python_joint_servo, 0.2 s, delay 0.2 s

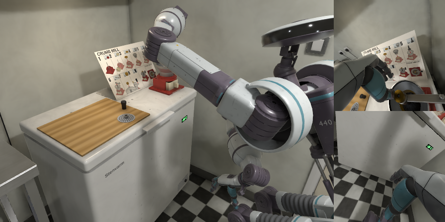R joints 93 -2 -131 130 -164 115 -44, 249 132 520, 0 0 -100, 100 8 0, 119, tips 21 -14 152, 30 130 154, 6 130 155. L joints 147 17 -96 68 71 -101 92, 936 64 1084, 0 0 -100, -69 -72 0, 36, tips 19 -29 153, 33 -86 154, 9 -85 155. Torso joints 268. Base. Camera -236 824 1428, 72 -51 -47, -57 -82 1
right.servo_j([1.629, -0.041, -2.280, 2.263, -2.869, 2.012, -0.764])
right.gripper.move(0.119)
right.move_thumb(0.021, -0.014, 0.152)
right.move_index(0.030, 0.130, 0.154)
right.move_middle(0.006, 0.130, 0.155)
left.servo_j([2.568, 0.290, -1.667, 1.185, 1.233, -1.758, 1.603])
left.gripper.move(0.036)
left.move_thumb(0.019, -0.029, 0.153)
left.move_index(0.033, -0.086, 0.154)
left.move_middle(0.009, -0.085, 0.155)
torso.move(0.268)
base.move(0.000, 0.000, 0.000)

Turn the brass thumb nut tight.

right.servo_j([1.627, -0.043, -2.280, 2.262, -2.868, 2.015, -0.764])
left.servo_j([2.564, 0.189, -1.669, 1.092, 1.237, -1.811, 1.673])
left.gripper.move(0.035)
left.move_thumb(0.022, -0.030, 0.153)
left.move_middle(0.009, -0.086, 0.155)
